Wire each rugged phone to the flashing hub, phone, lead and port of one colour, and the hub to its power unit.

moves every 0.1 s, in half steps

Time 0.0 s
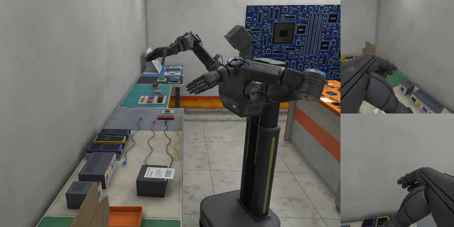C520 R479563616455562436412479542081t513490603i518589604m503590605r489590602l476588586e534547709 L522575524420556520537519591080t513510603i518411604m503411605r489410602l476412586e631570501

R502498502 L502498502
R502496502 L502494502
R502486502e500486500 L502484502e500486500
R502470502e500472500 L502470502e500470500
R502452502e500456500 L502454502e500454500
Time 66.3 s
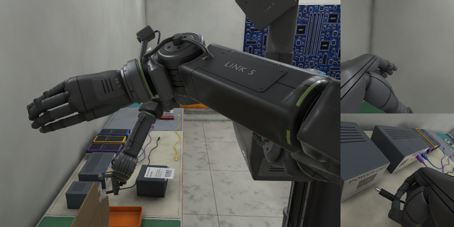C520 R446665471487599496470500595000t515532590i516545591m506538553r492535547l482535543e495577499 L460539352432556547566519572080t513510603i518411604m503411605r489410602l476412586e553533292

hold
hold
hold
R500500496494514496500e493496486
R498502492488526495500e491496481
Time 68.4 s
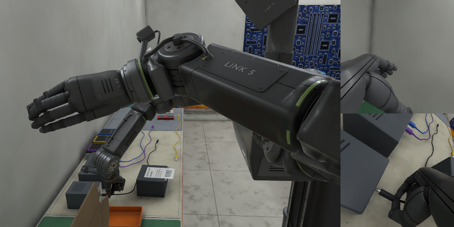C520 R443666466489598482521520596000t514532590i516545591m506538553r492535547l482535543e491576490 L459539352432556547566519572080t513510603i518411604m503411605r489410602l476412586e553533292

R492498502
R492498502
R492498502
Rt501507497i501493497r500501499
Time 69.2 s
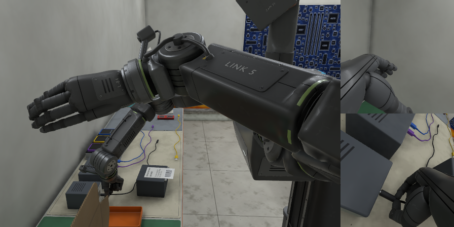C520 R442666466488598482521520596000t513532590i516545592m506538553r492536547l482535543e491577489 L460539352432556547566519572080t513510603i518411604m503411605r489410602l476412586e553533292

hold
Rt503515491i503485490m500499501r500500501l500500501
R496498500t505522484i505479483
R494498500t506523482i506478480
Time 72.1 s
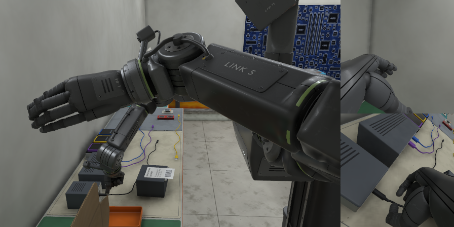C520 R443659466486598484501516599008t515525591i515554592m505537563r492533555l482533549e491570494 L460539352432556547566519572080t513510603i518411604m503411605r489410602l476412586e553533292

R520470493513460517500l501500501
R520468493515458517500
R522468493515458517500
R522468493515458519500
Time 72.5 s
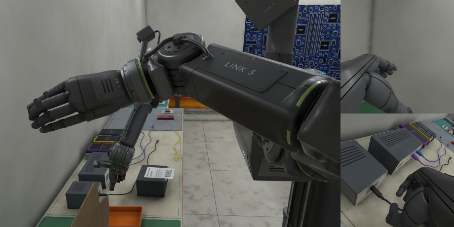C520 R445655465480597488478508597007t515525591i515553592m505537563r492533555l482533550e492565496 L460539352432556547566519572080t513510603i518411604m503411605r489410602l476412586e553533292

R522468493513458519500e503468510
R520468493513458519500e502468506
R520470493513458517500
R520470493513460517500
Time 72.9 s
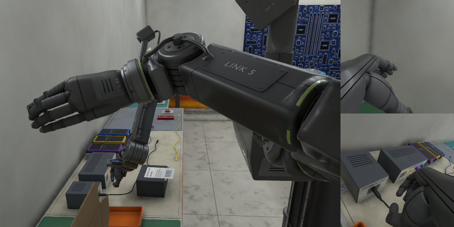C520 R448650464473596490457497590007t515525591i515553592m505537563r492533555l482533550e492560498 L460539352432556547566519572080t513510603i518411604m503411605r489410602l476412586e553533292

R520472495513460517500e507486516
R518474495511466515500e509494519
R514480497509472512500e512502525
R510488497
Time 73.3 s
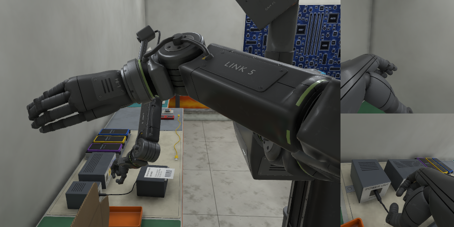C520 R450646462467594490441488580007t515525591i515553592m505537563r492533555l482533550e493558501 L460539352432556547566519572080t513510603i518411604m503411605r489410602l476412586e553533292

R506492500
R504496500502496502500
hold
hold
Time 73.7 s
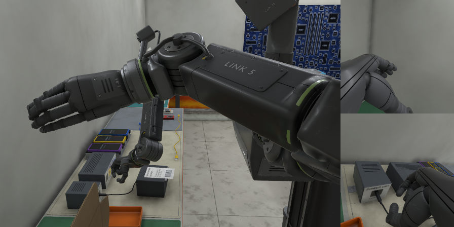C520 R451645462466593490438486577007t515525591i515553592m505537563r492533555l482533550e494558502 L460539352432556547566519572080t513510603i518411604m503411605r489410602l476412586e553533292

hold
R516494525500496504500t500499500i500501500e518510535
R529488552503490510500e538512568
R547484587505482516500e571518612
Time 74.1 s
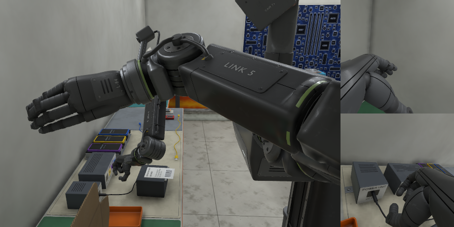C520 R453644466464593490436483575008t515525591i515554592m505537563r492533555l482533550e496559506 L459539351432556547566519572080t513510603i518411604m503411605r489410602l476412586e553533292

R559482613509474519500t500499500e606526638
R566486628513470521500e639534652
R566490636519470523500e665542647
R572496638523470519500e686542629
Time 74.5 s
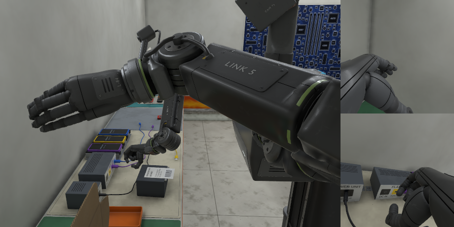C520 R461642485456589490428471563009t515524591i515554592m505537563r492533555l482533550e514563528 L460538352432556547566519572080t513510603i518411604m503411605r489410602l476412586e553533292

R578504638529470514500e697536607
R584508633531472510500e703526584
R590514629532472506500e694512559
R590518629530474498500
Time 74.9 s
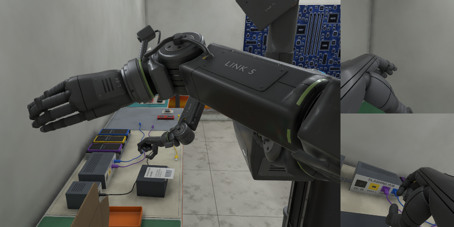C520 R473644506452588497421459546009t515524591i515554592m505537563r492533555l482533550e544568543 L460538352432556547566519572080t513510603i518411604m503411605r489410602l476412586e553533292

R590522627529474490500
R586528627527474482500
R584534625525474475500
R580540628516474469500
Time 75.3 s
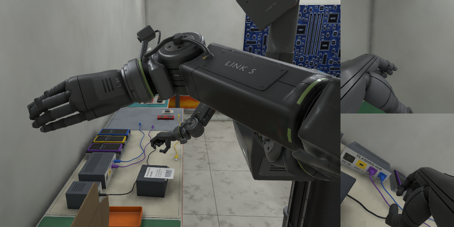C520 R486648525460592503412461529009t515524591i515554592m505537563r492533555l482533550e567565546 L460539352432556547566519572080t513510603i518411604m503411605r489410602l476412586e553533292

R576544628506474464500
R574548626498474460500
R569550620494474458500
R563550613490478461500
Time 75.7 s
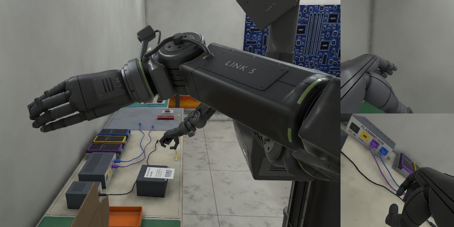C520 R497656545479598499403480515009t515524591i515554592m505537563r492533555l482533550e578562544 L460538352432556547566519572080t513510603i518411604m503411605r489410602l476412586e553533292

R558552601484480465500
R553550585482482469500e504544496
R544546570481484475500e462520506
R529532550485488483500e437492514
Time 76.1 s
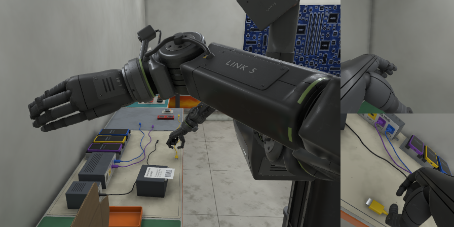C520 R506664558497599489400497507009t515524591i515554592m505537563r492533555l482533550e580569544 L460538352432556547566519572080t513510603i518411604m503411605r489410602l476412586e553533292

R512516531
hold
hold
hold
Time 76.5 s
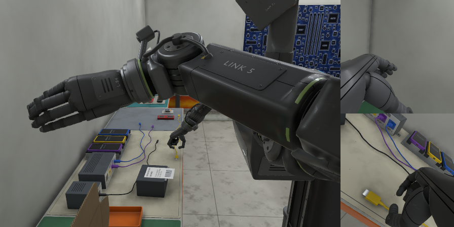C520 R507665561499599486400500505009t515524591i515554592m505537563r492533555l482533550e574567545 L459539352432557547566519572080t513510603i518411604m503411605r489410602l476412586e553533292

hold
hold
R499514488506498500500
R499530480510498499500
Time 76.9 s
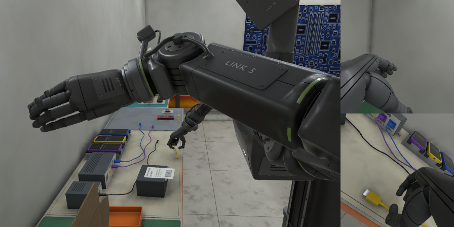C520 R507666560499599487400500505009t515524591i515554592m505537563r492533555l482533550e573567545 L460538352432556547566519572080t513510603i518411604m503411605r489410602l476412586e553533292

R501542478512498499500
R503546482510500497500
R505540488508500498500
R504532494
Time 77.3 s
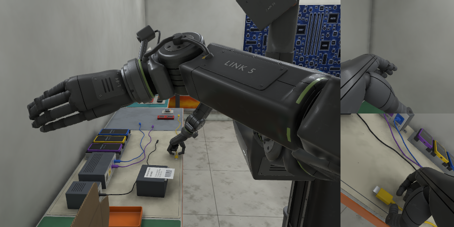C520 R507673557500600492400500504009t515524591i515554592m505537563r492533555l482533550e566566546 L459539352432556547566519572080t513510603i518411604m503411605r489410602l476412586e553533292

R504520498
hold
hold
hold
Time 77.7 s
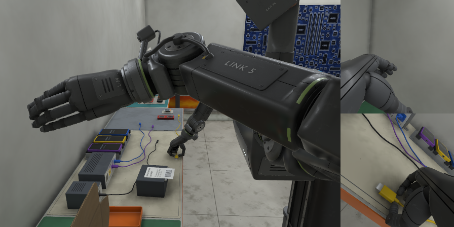C520 R507675557500600493400500504009t515524590i515554591m505537563r492533555l482533550e562567546 L460539352432556547566519572080t513510603i518411604m503411605r489410602l476412586e553533292

hold
hold
Rt500503500i500498500
Rt500505500i500495500
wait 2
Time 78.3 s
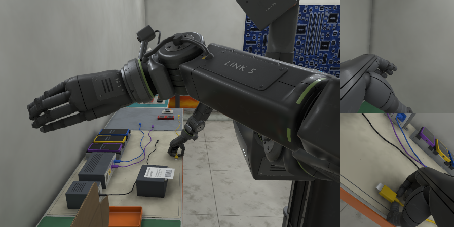C520 R507675557500600493400500504003t515528590i515551591m505537563r492533555l482533550e562567546 L460539352432556547566519572080t513510603i518411604m503411605r489410602l476412586e553533292

Ri500496500
Ri500496500
Rt500502500i500496500
Rt500503500i500496500
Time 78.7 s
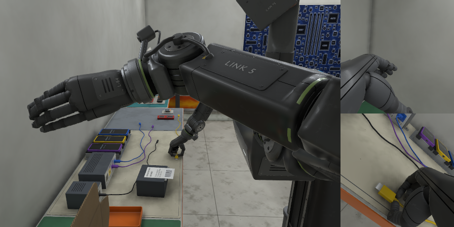C520 R507675557500600493400500504000t515529590i515548591m505537563r492533555l482533550e562567546 L460539352432556547566519572080t513510603i518411604m503411605r489410602l476412586e553533292

Rt500503500i500496500
Rt500503500i500496500
Rt500499500i501496500
Rt500502499i500497499m500500499
Rt501506497i501494497m500500497r500500498l500500498
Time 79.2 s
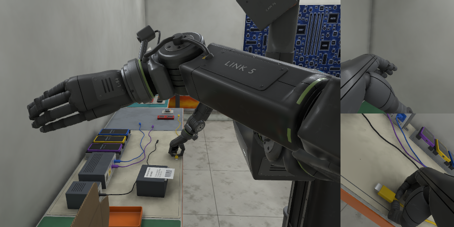C520 R507675557500600493400500504000t515530590i516545592m505537562r492533555l482533550e562567546 L460539352432556547566519572080t513510603i518411604m503411605r489410602l476412586e553533292

Rt501510495i501492495
R502498500m500500497r500500497
R502486500m500500497l500500498
R502472498500502500500r500500498
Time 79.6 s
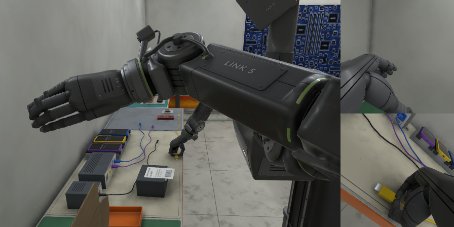C520 R507675557500600493400501504000t515532590i516545591m505537559r492533552l482533548e562567546 L459539352432556547566519572080t513510603i518411604m503411605r489410602l476412586e553533292

R500450494498506502500m500500497r500500498l500500498
R496428492498514502500r500500498l501500498
R487408491496522502500i502492496m500500498r500500498
R477396485492528502500m500500498r500500498l500501498
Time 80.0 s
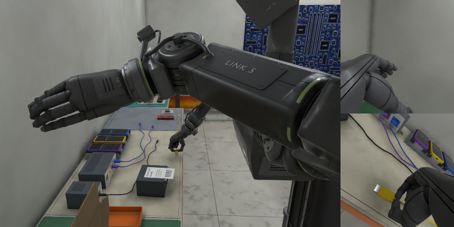C520 R506666556499600492400500510000t515532590i516545591m505537556r492533550l483533545e571563545 L460538352432556547566519572080t513510603i518411604m503411605r489410602l476412586e553533292

R461410476482530505500m500500498r500501498l500500498
R448432465473532510500m500500498l500500498
R442456459465532512500t501509496m500501498l500501499
R439470455463534514500r499501499
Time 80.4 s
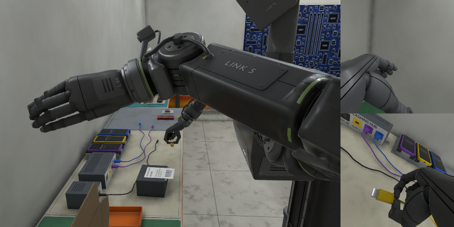C520 R500654552494598481404499526000t514532590i519544591m505537553r492534548l482534543e572555545 L460539352432556547566519572080t513510603i518411604m503411605r489410602l476412586e553533292

R439478453463534514500
R437482450465536516500
R433484444469540516500t501507496i498493496r500501499l500500499
R424484436475544514500t501504498i498496498
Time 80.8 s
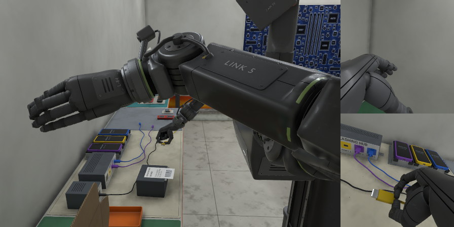C520 R490651544481592465410499544000t514533590i518544591m505538553r491535548l482535543e571559545 L460539352432556547566519572080t513510603i518411604m503411605r489410602l476412586e553533292

R418482431483546511500m500500501r500501500l500500501
R414478429492548506500
R412478427500548502500t502506497
R412478427508548496500i500494497
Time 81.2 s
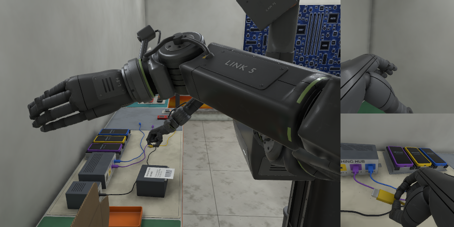C520 R476649533469588465424499565000t513532590i517545592m505538553r491536548l482535544e565564546 L460538352432556547566519572080t513510603i518411604m503411605r489410602l476412586e553533292

R416482427513546487500t502507496e379512489
R422486430517544479500t502508496i501493496e369512482
R428498436518540473500
R432512438520538469500t503509495i502492495
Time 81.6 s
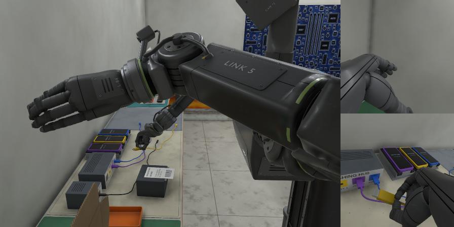C520 R463647523470593479442500581000t513532590i516545592m505538553r491536548l482535544e546566544 L459539352432557547566519572080t513510603i518411604m503411605r489410602l476412586e553533292

R435534444520536467500t503510495i502491495l500500499
R439556446518534465500
R445570451512532473500
R453576457507530484500
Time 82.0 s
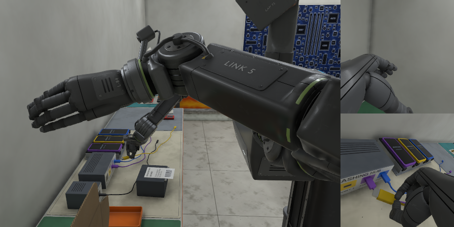C520 R454654516484598492458500591000t513532591i516544592m505538553r491536548l481535543e523570534 L459539352432556547566519572080t513510603i518411604m503411605r489410602l476412586e553533292

R466568466504524492500
R475556475502520498500
R485536485
hold
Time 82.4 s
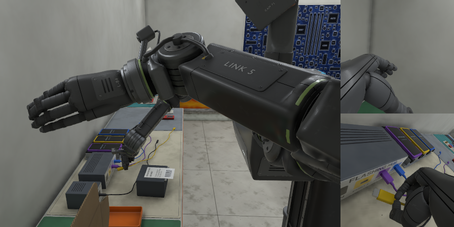C520 R449664511487599495469500595000t513532591i516544592m505538553r491536548l481535543e513577525 L460539352432556547566519572080t513510603i518411604m503411605r489410602l476412586e553533292

hold
hold
hold
R500500496500514500500t503513493i502489493e483500485
